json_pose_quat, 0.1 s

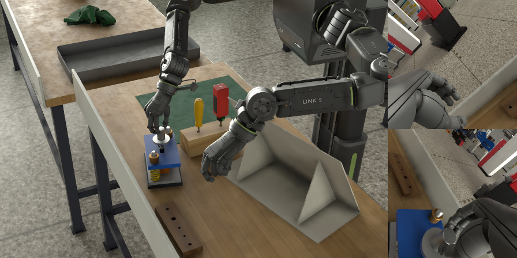R 558 27 157, 1 3 -100, 81 58 3, 19, tips 14 23 105, 20 55 106, 5 53 105, -8 36 47, -19 35 43. L 525 449 296, 0 0 -100, -100 -10 0, 24, tips 13 -21 105, 20 -58 106, 5 -58 105, -9 -34 55, -19 -34 49. Base. Camera 873 1370 1093, -25 -79 -56, -95 31 -1
{"right": {"position": [0.558, 0.027, 0.157], "rotation": [0.003, -0.457, -0.889, -0.017], "gripper": 0.019, "thumb": [0.014, 0.023, 0.105], "index": [0.020, 0.055, 0.106], "middle": [0.005, 0.053, 0.105], "ring": [-0.008, 0.036, 0.047], "little": [-0.019, 0.035, 0.043]}, "left": {"position": [0.525, 0.449, 0.296], "rotation": [0.001, 0.741, -0.671, 0.001], "gripper": 0.024, "thumb": [0.013, -0.021, 0.105], "index": [0.020, -0.058, 0.106], "middle": [0.005, -0.058, 0.105], "ring": [-0.009, -0.034, 0.055], "little": [-0.019, -0.034, 0.049]}, "base": [0.000, 0.000, 0.000]}

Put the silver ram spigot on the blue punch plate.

{"right": {"position": [0.558, 0.026, 0.152], "rotation": [0.006, -0.458, -0.889, -0.018], "gripper": 0.004, "thumb": [0.015, 0.032, 0.102], "index": [0.019, 0.048, 0.104], "middle": [0.005, 0.050, 0.103], "ring": [-0.008, 0.035, 0.047], "little": [-0.018, 0.035, 0.043]}, "left": {"position": [0.524, 0.448, 0.296], "rotation": [0.000, 0.741, -0.672, 0.001], "thumb": [0.012, -0.021, 0.105], "little": [-0.018, -0.034, 0.048]}}
